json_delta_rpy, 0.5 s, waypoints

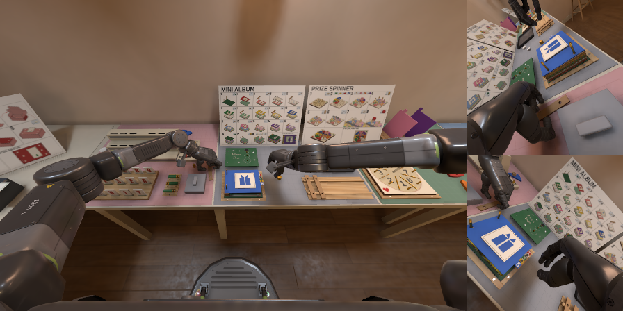R 442 -160 103, 0 0 -100, 96 27 0, 10, tips 15 34 125, 24 59 125, 6 60 126, -10 40 66, -21 39 60. L 522 113 6, -1 0 -100, -15 99 0, 18, tips 17 -24 106, 17 -70 107, 6 -43 74, -10 -40 66, -21 -39 59. Base. Head 0 47. Camera 85 0 604, 66 0 -75, 0 -100 0

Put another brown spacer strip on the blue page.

{"right": {"position": {"x": 0.4, "y": -0.5, "z": 0.1}, "grip": 0.11, "thumb": {"thumb_x": 0.0, "thumb_y": -0.1, "thumb_z": 0.0}, "index": {"index_x": 0.0, "index_y": 0.7, "index_z": -0.1}, "middle": {"middle_x": 0.1, "middle_y": 0.5, "middle_z": 0.2}, "ring": {"ring_x": -0.1, "ring_y": -0.4, "ring_z": -0.6}, "little": {"little_x": 0.2, "little_y": -0.2, "little_z": 0.2}}, "left": {"position": {"x": -0.8, "y": 0.5, "z": -11.7}, "rotation": {"roll": 0.0, "pitch": 0.0, "yaw": -0.1}, "grip": 0.15, "thumb": {"thumb_x": 0.1, "thumb_y": -0.6, "thumb_z": -0.1}, "index": {"index_x": 0.0, "index_y": 2.3, "index_z": -0.9}, "middle": {"middle_x": 0.0, "middle_y": 0.8, "middle_z": 0.3}, "ring": {"ring_x": -0.1, "ring_y": -0.1, "ring_z": -0.3}, "little": {"little_x": 0.6, "little_y": 0.5, "little_z": 0.0}}, "base": {"forward": -0.1, "left": 0.7, "turn_left": 0.0}}
